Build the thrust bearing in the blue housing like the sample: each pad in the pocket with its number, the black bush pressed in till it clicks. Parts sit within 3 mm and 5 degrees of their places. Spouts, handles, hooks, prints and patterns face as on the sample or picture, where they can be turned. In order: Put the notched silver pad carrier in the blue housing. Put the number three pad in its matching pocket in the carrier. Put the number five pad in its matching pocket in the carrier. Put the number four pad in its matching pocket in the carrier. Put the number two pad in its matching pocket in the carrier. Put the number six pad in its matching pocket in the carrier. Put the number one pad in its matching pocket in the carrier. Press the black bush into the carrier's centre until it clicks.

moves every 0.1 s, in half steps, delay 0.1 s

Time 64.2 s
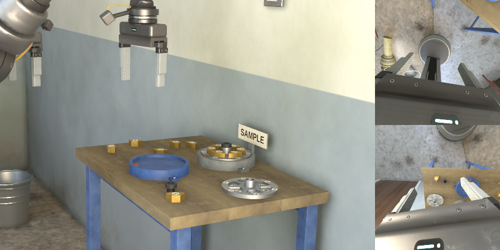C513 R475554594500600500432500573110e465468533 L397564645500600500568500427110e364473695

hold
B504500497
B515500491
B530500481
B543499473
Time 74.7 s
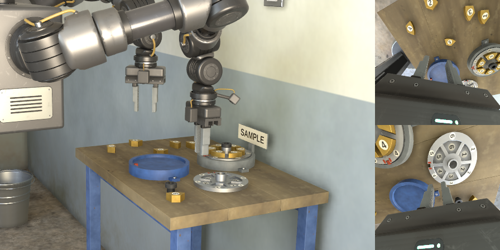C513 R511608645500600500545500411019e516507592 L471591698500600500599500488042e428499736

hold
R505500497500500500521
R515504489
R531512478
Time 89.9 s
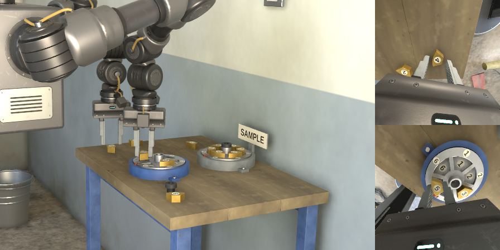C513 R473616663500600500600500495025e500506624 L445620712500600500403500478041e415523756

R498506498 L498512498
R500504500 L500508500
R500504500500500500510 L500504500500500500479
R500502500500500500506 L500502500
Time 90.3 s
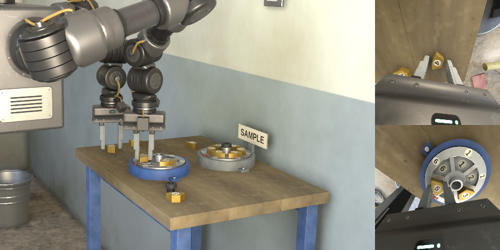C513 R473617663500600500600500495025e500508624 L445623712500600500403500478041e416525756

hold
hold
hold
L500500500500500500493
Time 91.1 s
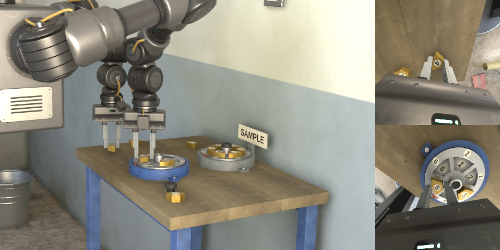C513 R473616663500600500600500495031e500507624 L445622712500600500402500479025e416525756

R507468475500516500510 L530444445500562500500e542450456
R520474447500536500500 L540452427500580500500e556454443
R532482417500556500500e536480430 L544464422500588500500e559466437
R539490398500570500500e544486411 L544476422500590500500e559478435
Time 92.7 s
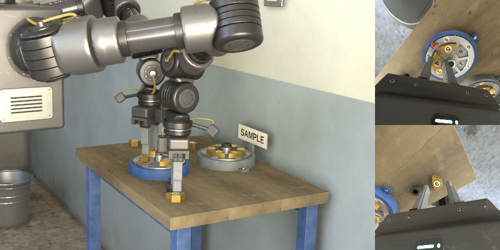C513 R495617603500600500508500400041e522518558 L477611655500600500550500586026e450510702

R498500502
hold
hold
L500506502
L500516502
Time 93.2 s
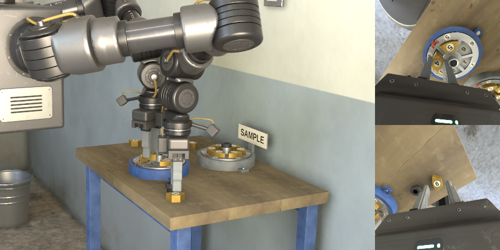C513 R495617603500600500508500400041e522518558 L477612654500600500554500584026e451511700

L498520502
L498516500
L500510500
L500508500
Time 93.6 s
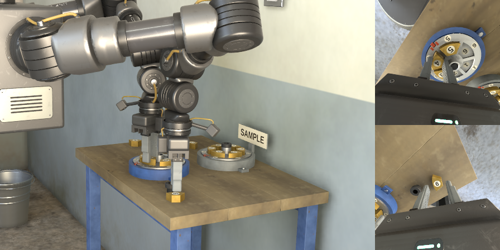C513 R495617603500600500508500400041e522518558 L477616654500600500554500584026e452514700

hold
L498502500500500500510
L500502500500500500506
hold
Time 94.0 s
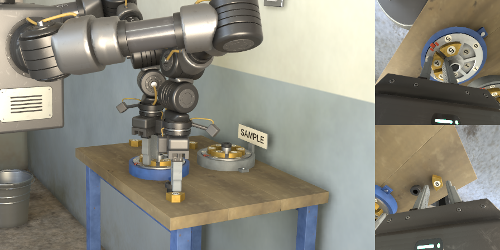C513 R495617603500600500508500400041e522518558 L477617654500600500554500584026e452515699

hold
L498496500
L498484500
L500472502
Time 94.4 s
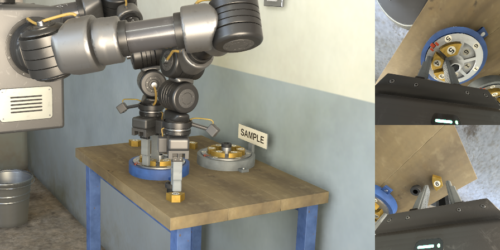C513 R495617603500600500508500400041e522518558 L477617654500600500554500584032e452515699

L497466512500498500500
L494468527500496500510
L489476559500490500500
L483482588500486500500
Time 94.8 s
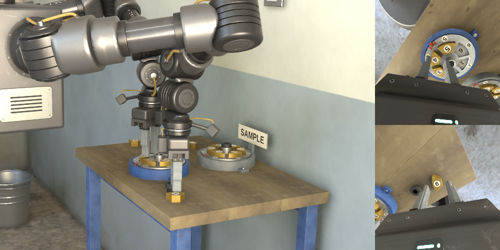C513 R495617603500600500508500400041e522518558 L477611657500600500553500585032e450510702

L479490608500482500500
L476494618500480500500
L476498620500480500500e447492595
L476500620500480502500e444494586
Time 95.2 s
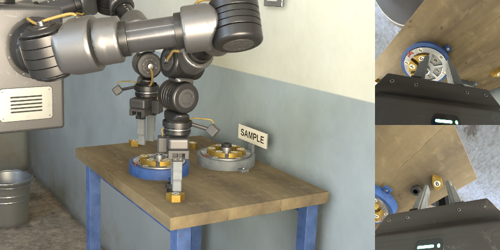C513 R495617603500600500508500400041e522518558 L473608678500600500541500591042e442508721

L476504620500480502500e441498583
L476506620500480500500
L476512620500480500500
L476516618500480500500
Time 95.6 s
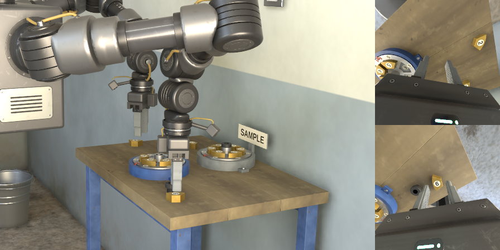C513 R495617603500600500508500400041e522518558 L467609703500600499528501596042e429507740

L478522610502480500500
L481528596502484500500
L486530564502490500500
L492526535500494500500
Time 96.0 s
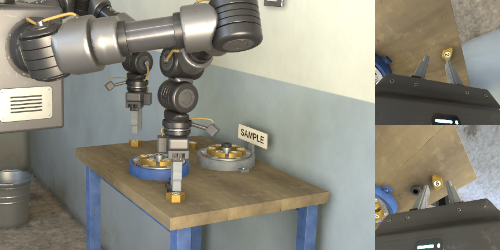C513 R495617603500600500508500400041e522518558 L463614727500600500514500599042e418512752

L497516514
hold
L500500498
Le503492495
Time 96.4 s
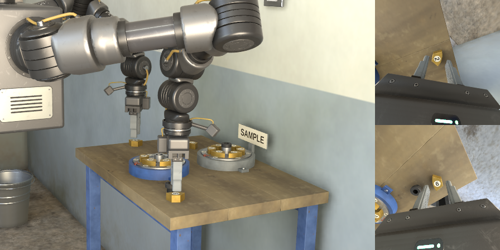C513 R495617603500600500508500400041e522518558 L462618732500600499511501599042e416515755

hold
hold
L500510500
L500522500e503524505
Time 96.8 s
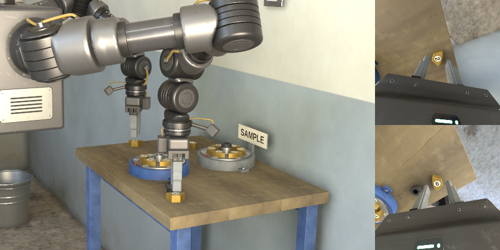C513 R495617603500600500508500400041e521518558 L462618731500600500511500599042e416514754

L500526498e500536510
L500524500e498532510
L498516500
L500508500502500498479
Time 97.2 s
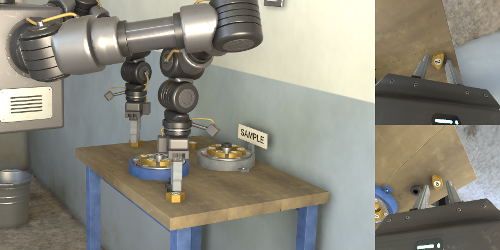C513 R495617603500600500508500400041e522518558 L462622731500600499512501599042e416520755

L500504498
hold
hold
hold
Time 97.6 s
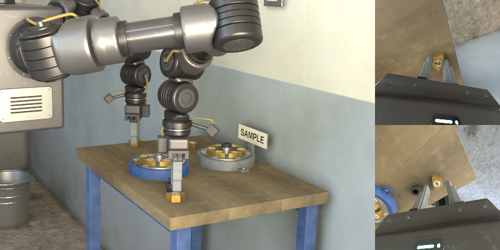C513 R495617603500600500508500400041e522518558 L462624731500600501512499599026e417520755

hold
L500498500500500500493
L500484500500500500504
L504468493500504500500
L516452465500522500500
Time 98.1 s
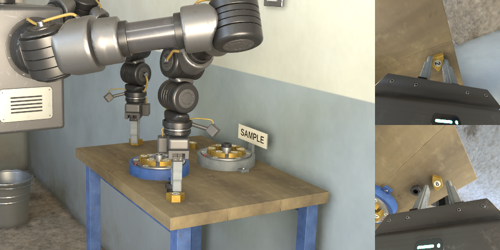C513 R495617603500600500508500400041e522518558 L462622731500600500512500599025e416520755

L529444435500542500500
L540450409500556502500
L548460394500564500500
L551474390500568500500e566472420
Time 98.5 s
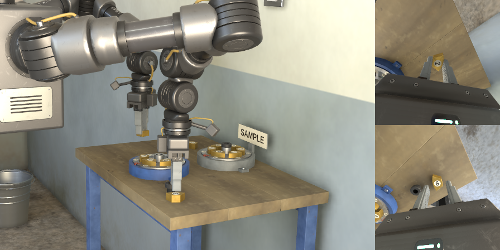C513 R495617603500600500508500400041e522518558 L469611716500600500543500590026e423512748

L551480390500568500500e566476412
L549486390500568500500e563484407
L549490386500570500500e560490403
L551496386500570500500e555496397
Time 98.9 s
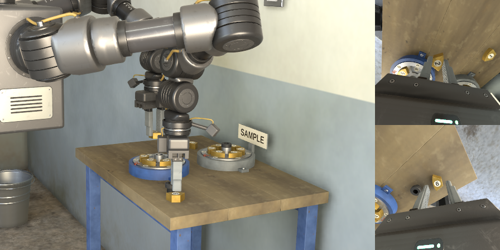C513 R495617603500600500508500400041e522518558 L479608693500600501582500558026e437507729

L551502388498570500500e550502394
L547508396498566500500e541506396
L541514407498558500500
L529520435500540498500
